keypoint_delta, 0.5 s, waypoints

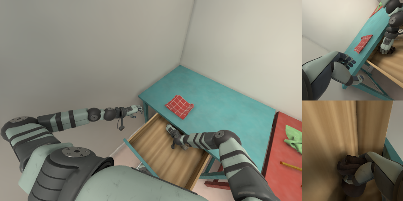R 172 831 336, 38 82 43, -74 -1 68, 27, tips 13 17 104, 17 57 105, 4 57 105, -10 52 102. L -88 598 344, 28 94 19, -78 34 -53, 40, tips 13 -13 104, 18 -66 105, 3 -66 106, -11 -66 103. Base. Head 18 52. Camera 1497, 0 79 61, 100 0 0

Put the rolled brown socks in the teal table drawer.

R510498491539501463461500536t500476500i500531499m500528500r500532500 L500500500504498503497502498t500500500i500501500m501499499r500500500 B500500500
